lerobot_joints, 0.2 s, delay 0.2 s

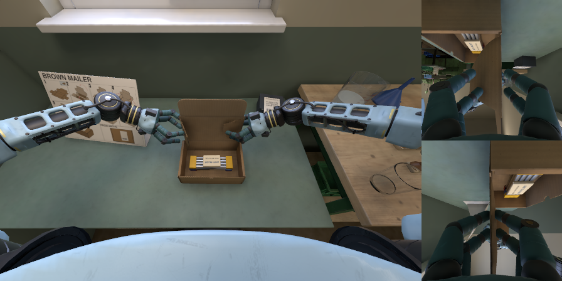R joints 89 54 -117 99 -20 37 -7, 460 -74 143, 0 86 -50, -100 1 0, 2, tips 19 -8 126, 19 10 129, -19 13 129, -19 -7 129. L joints 76 65 -96 104 -37 47 6, 446 111 176, -1 -86 -50, 100 -1 0, 46, tips 19 28 131, 19 -34 131, -19 -24 131, -19 30 131. Torso joints 723. Base. Head 0 57. Camera 123 1 610, 54 0 -84, 0 -100 0
{"right_j1.pos": 89.4, "right_j2.pos": 53.7, "right_j3.pos": -117.3, "right_j4.pos": 99.1, "right_j5.pos": -19.8, "right_j6.pos": 37.5, "right_j7.pos": -6.6, "right_grip.pos": 1, "right_thumb_x.pos": 18.6, "right_thumb_y.pos": -7.5, "right_thumb_z.pos": 126.2, "right_index_x.pos": 18.6, "right_index_y.pos": 10.2, "right_index_z.pos": 128.9, "right_middle_x.pos": -18.6, "right_middle_y.pos": 13.0, "right_middle_z.pos": 128.7, "right_ring_x.pos": -18.6, "right_ring_y.pos": -7.0, "right_ring_z.pos": 129.5, "left_j1.pos": 76.4, "left_j2.pos": 64.7, "left_j3.pos": -95.6, "left_j4.pos": 104.2, "left_j5.pos": -37.3, "left_j6.pos": 47.2, "left_j7.pos": 6.0, "left_grip.pos": 41, "left_thumb_x.pos": 18.6, "left_thumb_y.pos": 27.9, "left_thumb_z.pos": 131.2, "left_index_x.pos": 18.6, "left_index_y.pos": -34.0, "left_index_z.pos": 131.0, "left_middle_x.pos": -18.6, "left_middle_y.pos": -23.5, "left_middle_z.pos": 130.7, "left_ring_x.pos": -18.6, "left_ring_y.pos": 30.2, "left_ring_z.pos": 131.3, "t1.pos": 723.2, "forward.pos": 0.0, "left.pos": 0.0, "turn_left.pos": 0.0, "pan.pos": -0.1, "tilt.pos": 57.2}

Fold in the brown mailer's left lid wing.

{"right_j1.pos": 89.5, "right_j2.pos": 53.7, "right_j3.pos": -117.3, "right_j4.pos": 99.1, "right_j5.pos": -20.0, "right_j6.pos": 37.5, "right_j7.pos": -6.7, "right_grip.pos": 0, "right_thumb_x.pos": 18.6, "right_thumb_y.pos": 2.5, "right_thumb_z.pos": 121.2, "right_index_x.pos": 18.6, "right_index_y.pos": -20.1, "right_index_z.pos": 109.2, "right_middle_x.pos": -18.6, "right_middle_y.pos": -15.8, "right_middle_z.pos": 110.9, "right_ring_x.pos": -18.6, "right_ring_y.pos": 24.7, "right_ring_z.pos": 106.7, "left_j1.pos": 76.7, "left_j2.pos": 60.5, "left_j3.pos": -95.8, "left_j4.pos": 103.6, "left_j5.pos": -38.7, "left_j6.pos": 44.1, "left_j7.pos": 8.9, "left_grip.pos": 28, "left_thumb_x.pos": 18.6, "left_thumb_y.pos": 19.9, "left_thumb_z.pos": 131.1, "left_index_x.pos": 18.6, "left_index_y.pos": -26.3, "left_index_z.pos": 131.0, "left_middle_x.pos": -18.6, "left_middle_y.pos": -23.0, "left_middle_z.pos": 131.0, "left_ring_x.pos": -18.6, "left_ring_y.pos": 22.4, "left_ring_z.pos": 131.1, "t1.pos": 723.2, "forward.pos": -0.1, "left.pos": 0.2, "turn_left.pos": 0.0, "pan.pos": 0.0, "tilt.pos": 57.2}
